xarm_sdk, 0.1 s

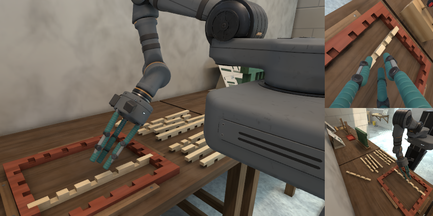R 451 213 72, 0 67 -74, 3 74 67, 31. Base. Camera -57 446 397, 71 -64 -31, -67 -75 1
arm.set_servo_cartesian([451.3, 213.0, 71.6, 138.2, -1.0, 178.7])
arm.set_gripper_position(207)
base.move(0.0, 0.0, 0.0)

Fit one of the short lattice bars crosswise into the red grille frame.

arm.set_servo_cartesian([470.0, 196.6, 85.0, 137.7, -2.2, 172.1])
base.move(0.0, -0.1, 0.0)
